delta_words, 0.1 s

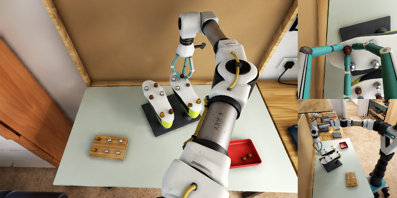R 131 669 672, 0 100 0, -38 0 -92, 25, tips 0 -19 200, 17 9 200, -16 10 200. Camera 852, -6 79 61, 100 7 0

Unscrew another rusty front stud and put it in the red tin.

R right 0 cw 38t500501500i500500500m501499500
